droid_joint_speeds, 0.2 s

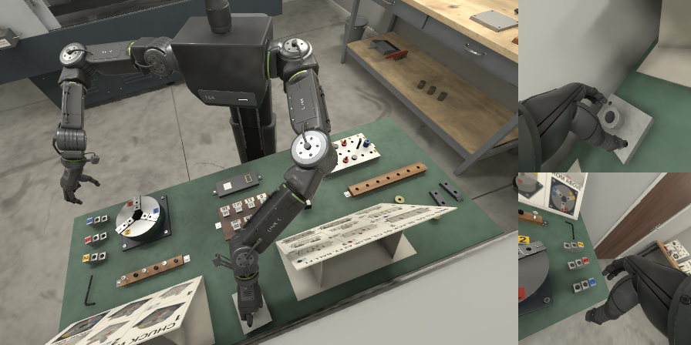R joints 7 89 -26 111 50 -48 59, 464 -462 151, 0 0 -100, 94 -34 0, 65, tips 13 0 104, 20 78 105, 5 78 105, -8 34 56, -18 33 50. L joints 81 21 -114 60 55 -47 79, 677 163 63, -1 0 -100, -97 -25 1, 65, tips 12 -1 104, 20 -78 105, 6 -78 105, -8 -34 55, -18 -33 50. Torso joints 832. Base. Camera 719 270 815, -53 -18 -83, -20 98 -8

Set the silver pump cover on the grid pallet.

[0.00, -0.01, 0.00, -0.01, 0.00, 0.00, -0.01, 0.19, 0.000, 0.000, 0.000, 0.000, 0.000, 0.000, 0.000, 0.000, 0.000, 0.000, 0.000, 0.000, 0.000, 0.000, 0.000, 0.00, -0.01, 0.00, -0.01, 0.00, 0.00, -0.01, 0.19, 0.000, 0.000, 0.000, 0.000, 0.000, 0.000, 0.000, 0.000, 0.000, 0.000, 0.000, 0.000, 0.000, 0.000, 0.000, 0.000, 0.000, 0.000, 0.00]
